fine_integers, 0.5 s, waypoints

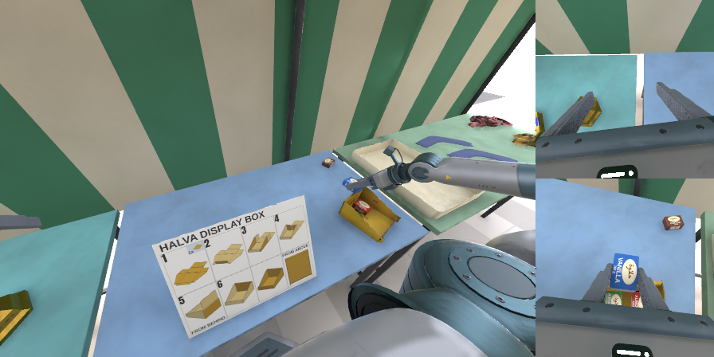R 440 -612 147, 63 8 -77, 6 -100 -6, 50. L 584 403 314, 64 7 -76, 11 -99 0, 128. Base. Head -27 42. Camera 127 -40 668, 66 -34 -67, -46 -89 0
44021,-61214,14698,-28879,-569,-10392,4959,58373,40297,31385,-29103,-1527,-10652,12800,0,0,0,-4789,7304

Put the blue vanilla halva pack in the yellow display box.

30261,-64241,13659,-27974,-2776,-9992,4461,58379,40317,31361,-29113,-1536,-10649,12800,4,10,0,-4786,7307
